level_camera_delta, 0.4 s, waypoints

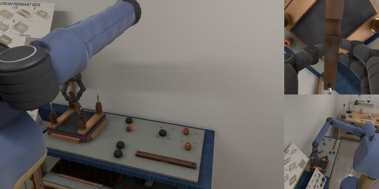R -400 601 1264, -1 100 -2, -89 -2 -46, 22, tips 0 -23 176, 15 22 177, -15 22 177. Base. Camera 801, 0 41 91, 100 -1 0

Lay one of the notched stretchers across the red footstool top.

R501508499500500500485t500519492i500483494m500484495 B500500500
